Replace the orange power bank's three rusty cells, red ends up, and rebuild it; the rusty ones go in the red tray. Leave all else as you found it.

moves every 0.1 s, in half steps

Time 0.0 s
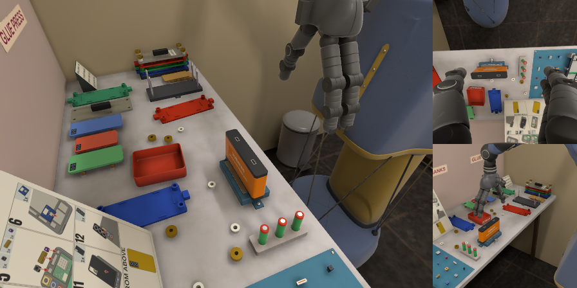C542 R542558350500600500528500404152t500408677i515590678m485590678e535461463

R503498499
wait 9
B500500506
B500500520
B500500535
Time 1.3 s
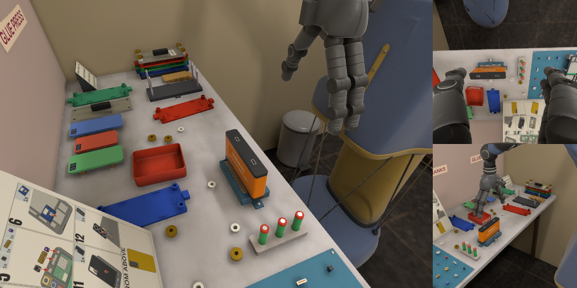C542 R544558348500600500531500405152t500408677i515590678m485590678e534461460

B500500538
B500500530
hold
hold
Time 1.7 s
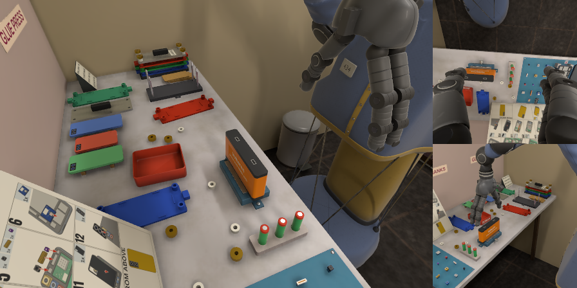C542 R553559339500600500538500408152t500408677i515590678m485590678e534461451

hold
hold
hold
R494502504500496500500t500502500i500498500m500498500
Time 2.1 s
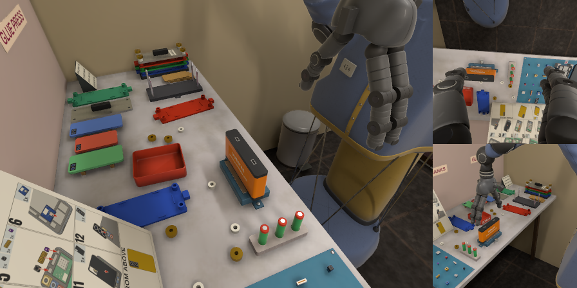C542 R553558340500600500538500408152t500408677i515590678m485590678e534461451

R485508511500488500500t500511500i500489500m500489500
R474512516500480500500t500512500i500488500m500488500
R471512519500472500500t500510499i500490499m500490499
R468514520500466500500t500508499i500490499m500490499
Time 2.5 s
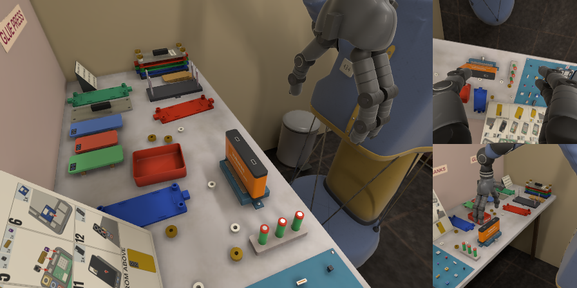C542 R548561343500600500550500413134t500421677i515577678m485577678e532461455

R468514520500464500500t500506500i500489500m500489500
R468514520499464502500t500506500i500488500m500488500e496496520
R469514518499464502500t500507500i500488500m500488500e498494521
R468514520500464500500t500507500i500488500m500488500
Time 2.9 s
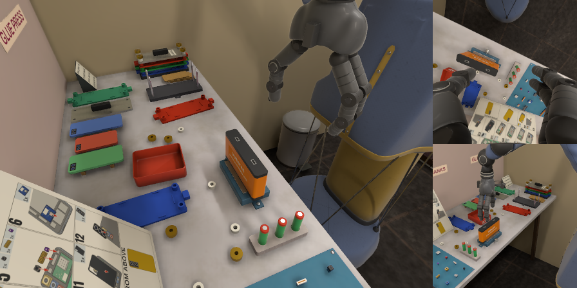C542 R540564347500600500571500430111t500429677i515563678m485563678e530460460

R469514518500464500500t500508500i500488500m500488500
R469514518500464500500t500508500i500488500m500488500
R469514518499464502500t500509500i500488496m500488496
R468514520499464502500t500509500i500488490m500488490
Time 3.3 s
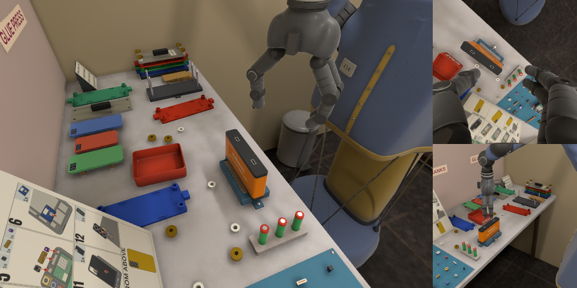C542 R533568351500600500587500451086t500439677i515548677m485548677e529460464

R470514520500464500500t500510500i500487483m500487483e500496515
R470514520502464501500t500509500i500493489m500493489
R469514518500464500500t500511493i500497493m500497493
R469514518500464500500t500512487i500498497m500498497
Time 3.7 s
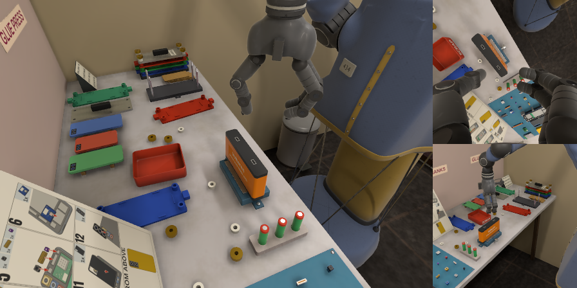C542 R526571355500600500597500476060t500452675i515535662m485535662e529459467

R467514519499464502500t500512484
R469514518499466502500t500510494i500497499m500497499
R471514519500470500500t500509502i500492497m500492497
R474512516500478500500t500497503i500501500m500501500
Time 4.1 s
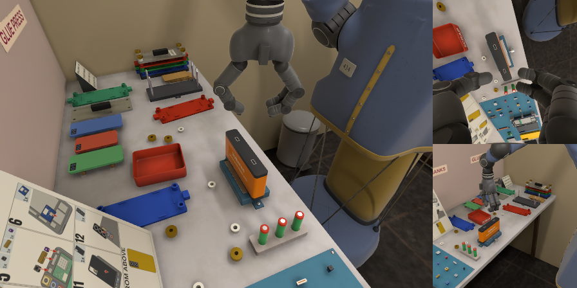C542 R519574359501600500600499500042t500467664i515531659m485531659e528459471

R480510513499486502500t500498495i500503501m500503501
R491504507t500498495
R499500502502498501500t500501496
R503498499t500500498
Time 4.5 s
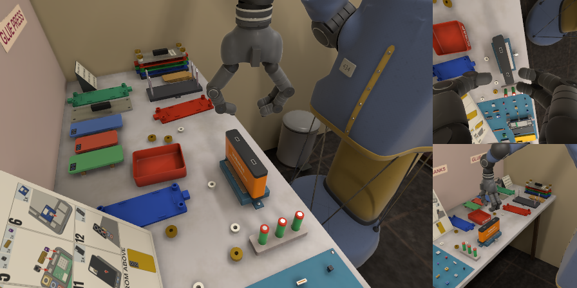C542 R516576361500600500600500506046t500465660i515533660m485533660e527459472

hold
hold
hold
hold
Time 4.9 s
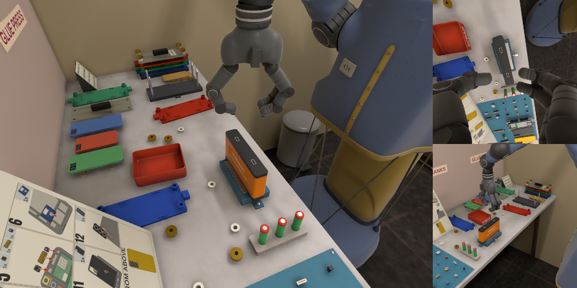C542 R516576361500600500600500506046t500465659i515534660m485534660e527459472

R505496498
R506496496
Re503498499
hold
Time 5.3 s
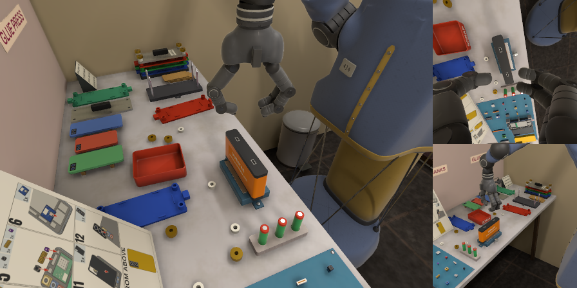C542 R516576361500600500600500506046t500465659i515534660m485534660e527459471

hold
R503508499500492500500
R501522498500484500500
R501546498499480502500e486512488
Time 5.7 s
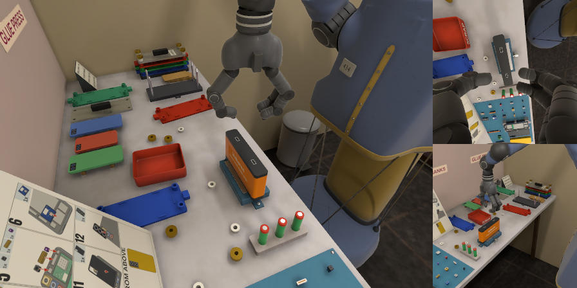C542 R516579361500600500599500514046t500465659i515534660m485534660e527460471

R501562498499476502500e479518483
R501570496500476500500e476524480
R501570496500476500500e474526479
R501554498500478500500e481522484
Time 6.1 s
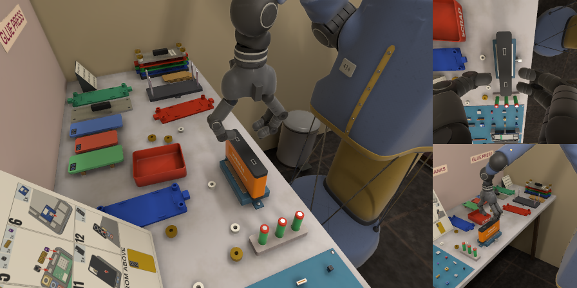C542 R516594361500600501595500531046t500465659i515534660m485534660e523464467

R503532499498482499500e487514490
R504514501500488500500e493506497
R502504501499496502500
hold
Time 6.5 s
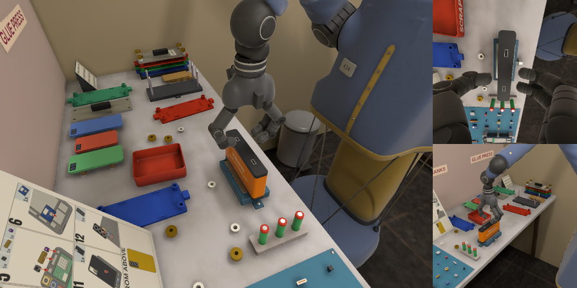C542 R516597361500600500593500537046t500465659i515534660m485534660e522465465

hold
hold
R505506498t500500501i500499500m500499500
R505516498t500504499i500496499m500496499
R505530498500498500500t500502500i500497500m500497500
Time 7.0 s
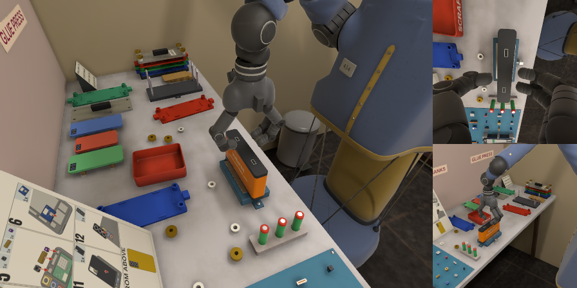C542 R516599361500600500593500537042t500467658i515532660m485532660e521466465

R505540498t500505498i500495499m500495499
R505546498t500501500i500500501m500500501
R504542500e483522484
R504534500e486518486
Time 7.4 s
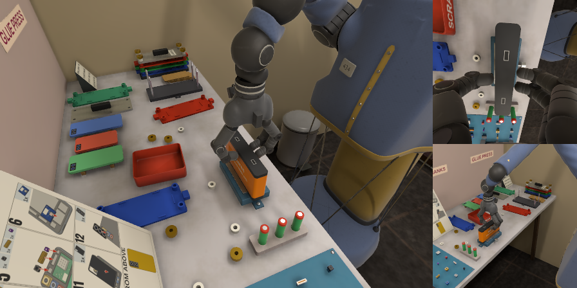C542 R516609360500600500593500538039t500468658i515530660m485530660e517470462

R504522500e488512491
R503510499e491510494
Re494506498
hold
R503498499
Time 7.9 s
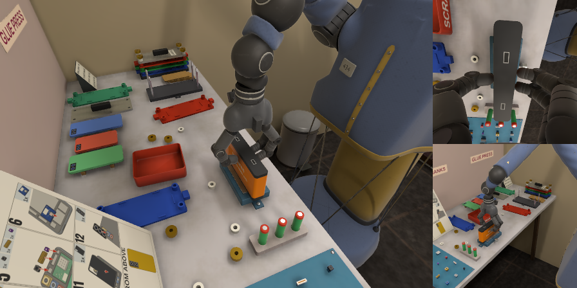C542 R516611360500600500593500538040t500468658i515531661m485531661e516471461

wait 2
Rt500504501i500495500m500495500
hold
Rt500504500i500494499m500494499
Rt500498500i500494500m500494500
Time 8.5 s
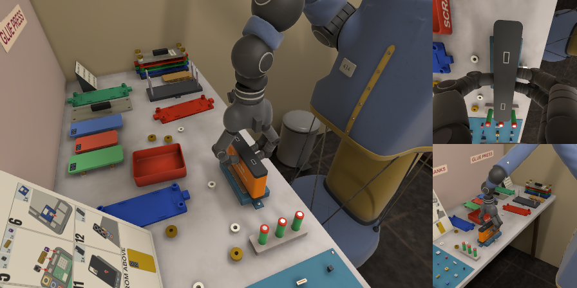C542 R516611360500600500593500538032t500471659i515526660m485526660e516472461

Ri500498500m500498500
Rt500507496i500494497m500494497
Rt500517491i500487493m500487493
Rt500523488i500482490m500482490
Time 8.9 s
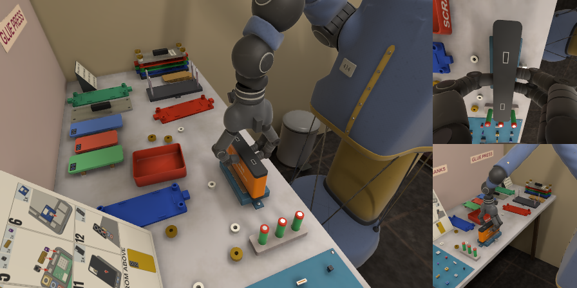C542 R516611360500600500593500538028t500473657i515524660m485524660e516472461

hold
Rt500522489i500480491m500480491
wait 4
R503496499
R503492499
R503486499
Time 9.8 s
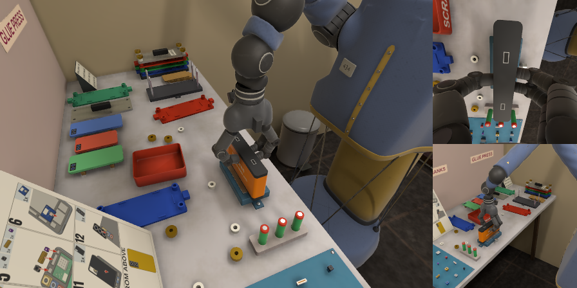C542 R516611360500600500593500538027t500473658i515523660m485523660e516472461

R503482499
R503478499
R503472499
R503470499
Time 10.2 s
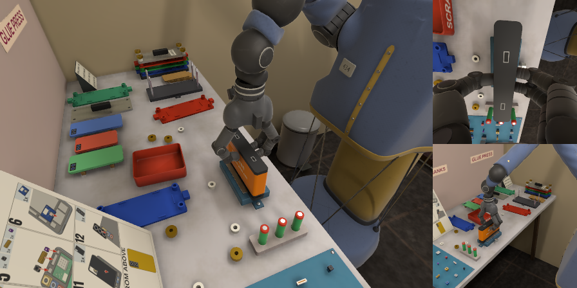C542 R516608361500600500593500538027t500474658i515523660m485523660e516471462

R503472497
R503476499
R503486499
hold
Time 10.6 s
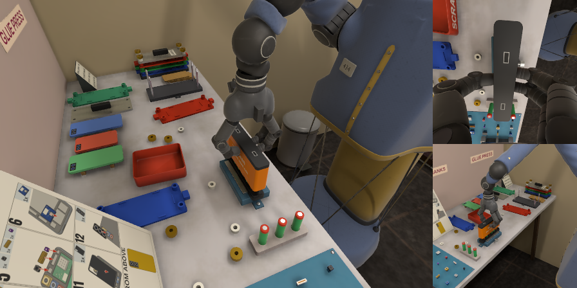C542 R516605360500600500593500538027t500473658i515523660m485523660e518469463

hold
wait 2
R503486499e506494502
R503472499e512488507
R503456499e517484511
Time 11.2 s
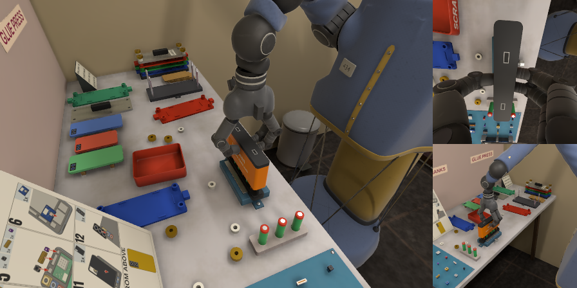C542 R516602360500600500593500538027t500473658i515523660m485523660e520467464

R502448501e518482514
R500438500e520478515
R499438502e521478517
R484440513e517478526
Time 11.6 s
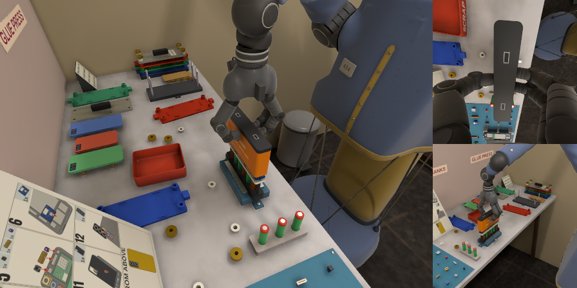C542 R516591361500600500593500538027t500473658i515523660m485523660e524462468

R465450529e511484537
R439464549e500490548
R423482562e491498550
R417498566e482502549
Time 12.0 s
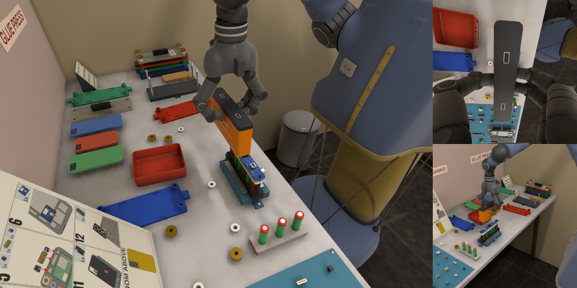C542 R504584370500600500593500538027t500473658i515523660m485523660e525460477

R418514564e477510542
R430542556e451534536
R443568546e431556528
R461594532e430562513
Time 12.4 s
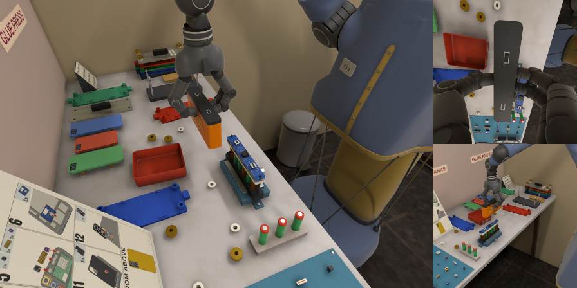C542 R489592382500600500593500538027t500473658i515523660m485523660e516466486

R478602517e442556494
R495596507e453548483
R502584501e447556487
R504564500e445562497
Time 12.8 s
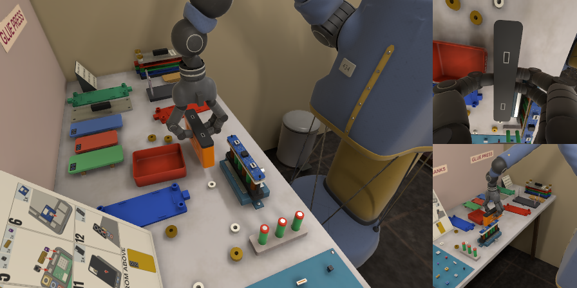C542 R486612384500600500593500538027t500473658i515523660m485523660e505477484

R502546501e457552500
R502526501e477528497
R504516500e489514496
R505506498
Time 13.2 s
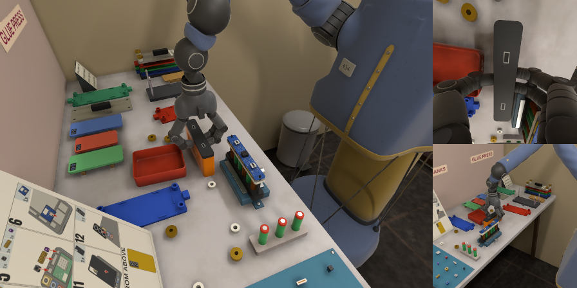C542 R485620385500600500593500538027t500473658i515523660m485523660e499483484

hold
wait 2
Rt500517491i500485493m500485493
Rt500506497i500495498m500495498
Rt500499500i500501500m500501500
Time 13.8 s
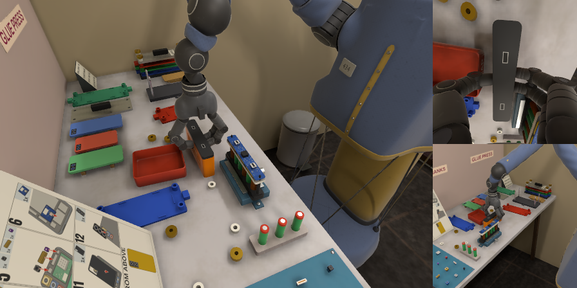C542 R485620384500600500593500538029t500472658i515523660m485523660e499483484

Rt500498500i500502500m500502500
Rt500498500i500503500m500503500
Rt500497500i500504500m500504500
Rt500495501i500506500m500506500
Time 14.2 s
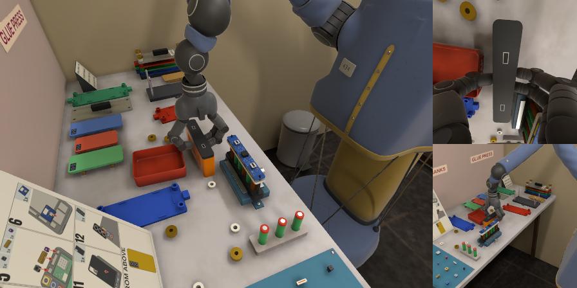C542 R485620384500600500593500538036t500469658i515527660m485527660e499484484

Rt500497501i500504500m500504500
Rt500500501
Rt500501500
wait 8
R503496499
R503486499
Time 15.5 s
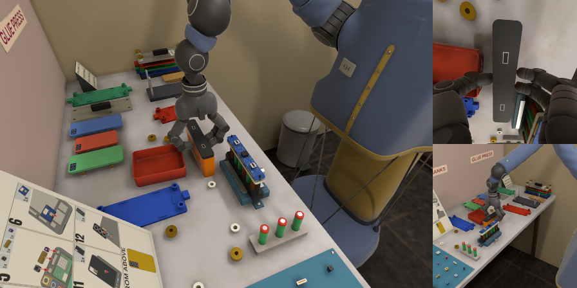C542 R486620384500600500593500538040t500467659i515530660m485530660e499484484

R503468499
R503442499
R506422496
R521410485e538460502
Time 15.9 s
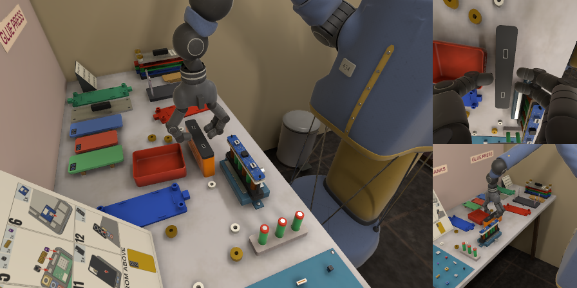C542 R486610384500600500593500538040t500467659i515530660m485531660e503479487

R541410469e542458487
R564430448e535466467
R580460435e524482451
R591486429e516494438
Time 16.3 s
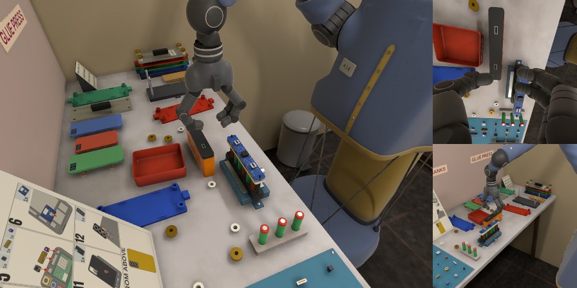C542 R497596375499600500593501538040t500467659i515530660m485531660e511471481

R591500429e511502435
R581514438e504510437
R566528449e498518445
R543532468e490520461
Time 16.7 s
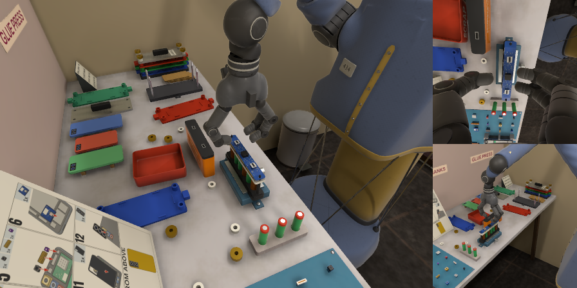C542 R514599362499600500593501538040t500467659i515530660m485531660e513472468

R521528485e487520480
R506514496e487514495
R504506500e492508499
hold
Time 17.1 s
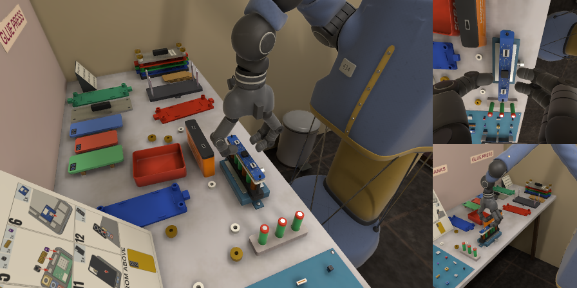C542 R516603361500600500593500538040t500467659i515530660m485531660e512474465

hold
hold
hold
R501508498t500505500i500496500m500496500
R501520498t500503499i500498499m500498499
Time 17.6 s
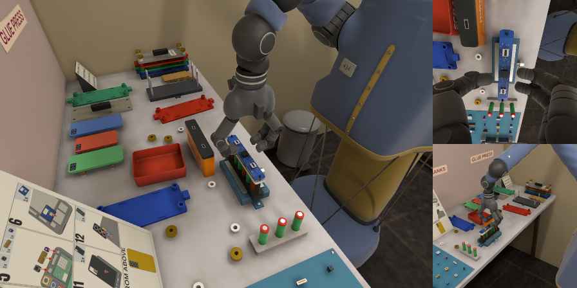C542 R516603360500600500593500538038t500469659i515530660m485530660e511474465

R503526499t500508497i500494498m500494498
R503524499t500500499i500498499m500498499
R502512501t500505498i500494498m500494498
Rt500499502i500500501m500500501
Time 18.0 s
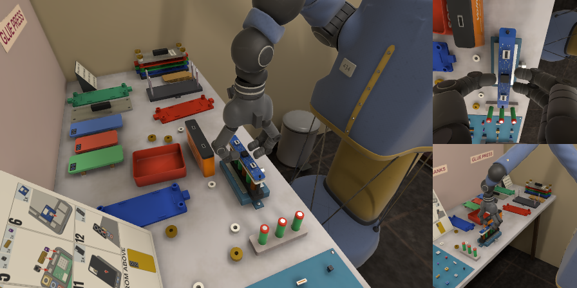C542 R516608360500600500593500538029t500473657i515525659m485525659e509477464

Rt500502500i500498500m500498500
Rt500498502i500502502m500502502
Rt500503501i500497501m500497501
Rt500504501i500496501m500496501
Rt500505500i500495500m500495500
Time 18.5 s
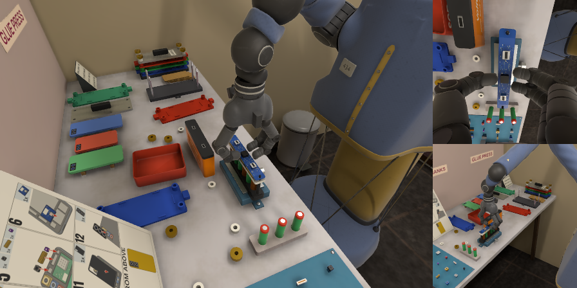C542 R516608361500600500593500538024t500476659i515522660m485522660e509477464

Rt500504500i500495500m500495500
Rt500503500
Rt500501499i500498499m500498499
R503500499t500501498
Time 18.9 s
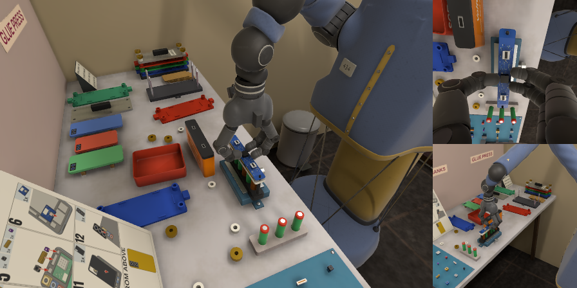C542 R516608361500600500593500538017t500479659i515519660m485519660e509477464

Rt500502498i500497499m500497499
hold
Ri500498500m500498500
hold
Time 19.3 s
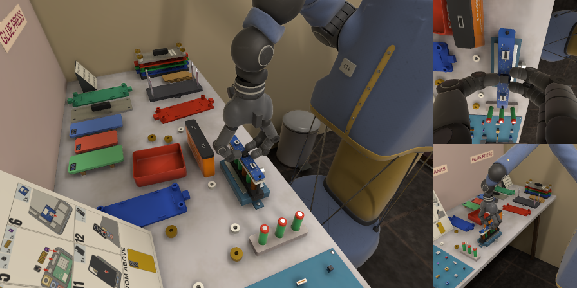C542 R516608361500600500593500538016t500479658i515518660m485518660e509477464

hold
hold
R503496499
R503492499
R503486499
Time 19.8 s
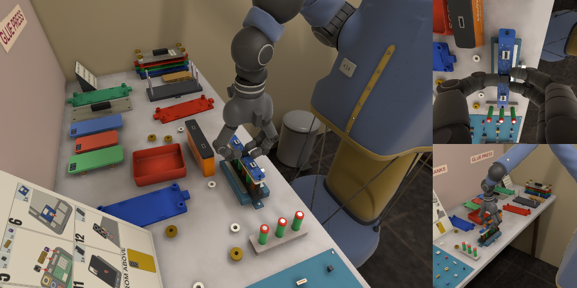C542 R516607361500600500593500538016t500479658i515518660m485518660e509477464

R503482499
R503480499m500498499
R503482497
R503488497
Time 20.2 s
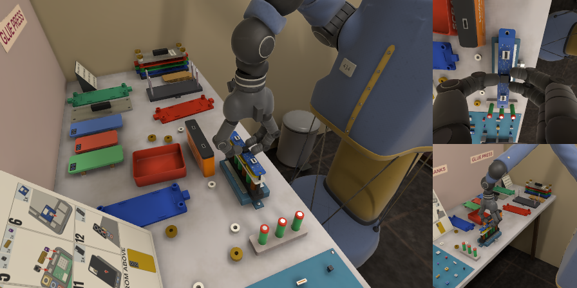C542 R516604360500600500593500538016t500479658i515518660m485518660e510475465

R503494499
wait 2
Ri500498499
hold
R503496499
R502486501
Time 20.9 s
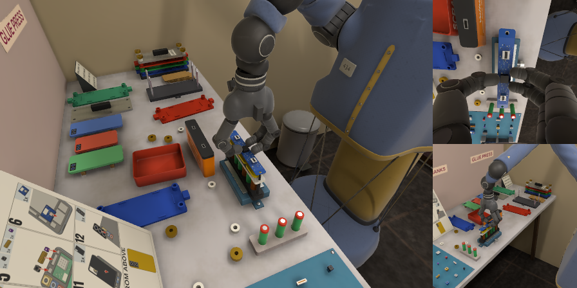C542 R516604361500600500593500538016t500479658i515518660m485518660e511475465

R501472507498500499500e509488516
R499462530496500499500
R497458557494500498500
R492466585493500497500
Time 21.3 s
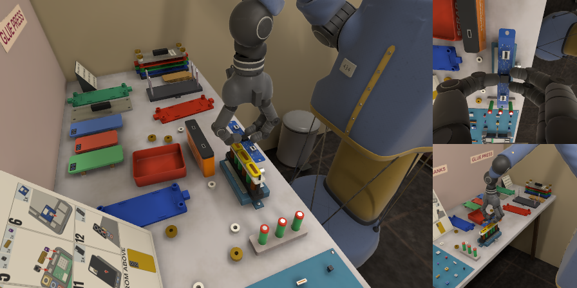C542 R515597366501600497593501538016t500479658i515518660m485518660e511472475

R489484603491500494500e479504627
R488508610493500495500
R489528603493500497500
R492558583493500497500
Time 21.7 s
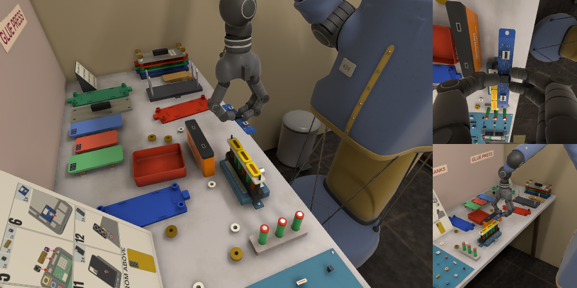C542 R513598388503600491593501538016t500479658i515518660m485518660e507474501

R495584565493500495500e456556566
R496602542495500496500e454560533
R500600522496500499500e452560511
R503588510498500499500e457554494
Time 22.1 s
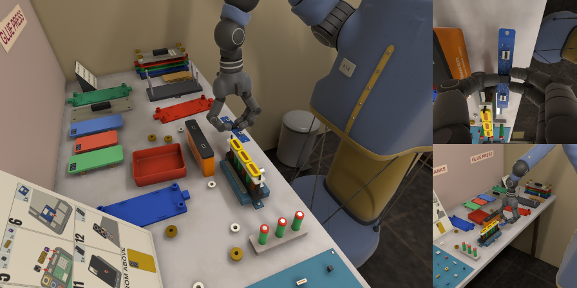C542 R511618398506599486593500538016t500479658i515518660m485518660e497486510

R504568501e466542488
R503546499e478530489
R503526499e487518495
R503510499
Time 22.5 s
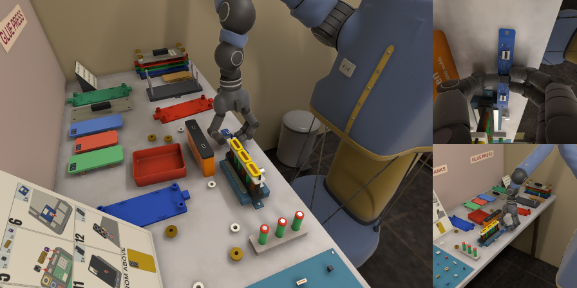C542 R511629398506599486593500538016t500479658i515518660m485518660e493492507

hold
hold
R503500499t500502500
R503498499t500501500i500499500m500499500
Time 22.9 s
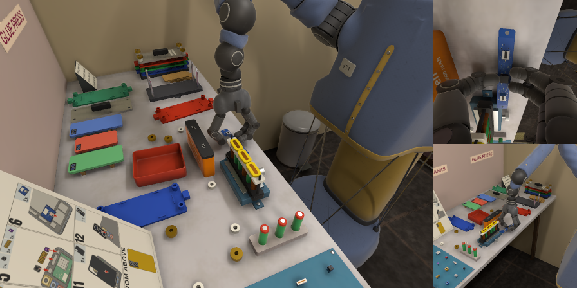C542 R511629398506599486593500538016t500479658i515518660m485518660e493492507

Rt500499500i500501500m500501500
Rt500498500i500502500m500502500
Rt500496500i500504500m500504500
Rt500495500i500505500m500505500
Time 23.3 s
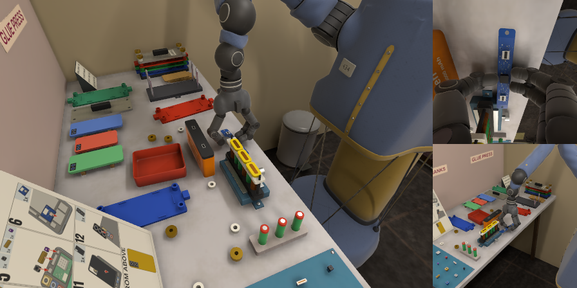C542 R511629398506599486593500538022t500476658i515521660m485521660e493492507

Ri500505500m500505500
Ri500504500m500504500
hold
Rt500500501
R503496499t500502500
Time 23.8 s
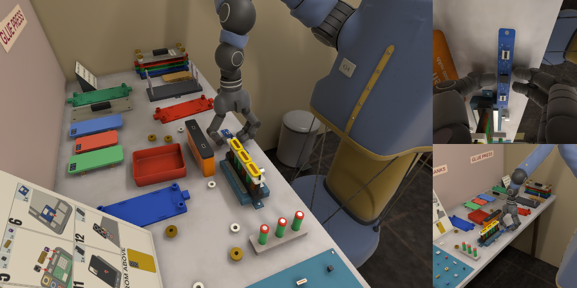C542 R511629398506599486593500538029t500473658i515525660m485525660e493492507

R503486499t500504500i500498500m500498500
R503472499t500501500
R503452499t500502500
R503432497t500499500e526468521
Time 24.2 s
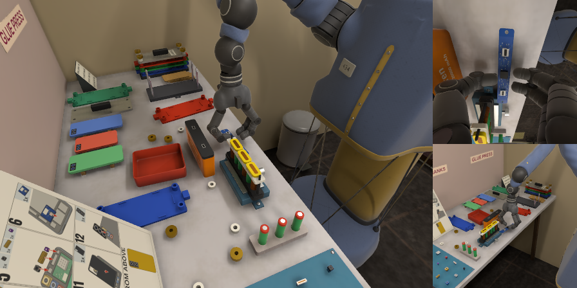C542 R511624398506599486593500538025t500476658i515523660m485524660e494490509

R503412488502500501500e535454514
R505402476504500501500e540448497
R509404456506500502500e538448470
R514416439507500503500e536452443
